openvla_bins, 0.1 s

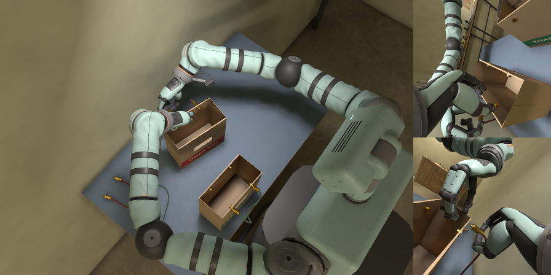R -122 -78 1249, -16 73 67, -75 35 -56, 2, tips 16 28 90, 15 47 91, 5 38 52. L -84 -43 1213, -13 7 99, -91 38 -15, 32, tips 13 -17 105, 17 -62 106, 4 -61 105. Base. Camera 1310, 0 -39 -92

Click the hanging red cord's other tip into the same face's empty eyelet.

128 129 132 130 127 127 2 128 128 128 128 128 128 128 128 128 127 129 134 128 128 128 102 128 128 128 128 128 128 128 128 128 128 128 128
